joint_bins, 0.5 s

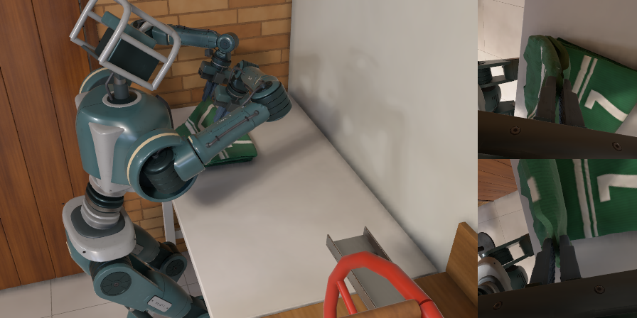R joints 114 6 -107 89 -40 61 -8, 366 116 983, -28 38 -88, 91 -19 -37, 8. L joints 112 50 -107 98 117 -107 -54, 395 268 983, -37 8 -93, 91 -19 -38, 6. Torso joints 325. Base. Camera -314 -1277 1863, 39 73 -56, 88 -48 -1

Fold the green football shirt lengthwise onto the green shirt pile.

124 128 128 123 129 131 124 18 126 123 126 121 128 128 125 10 128 128 128 128
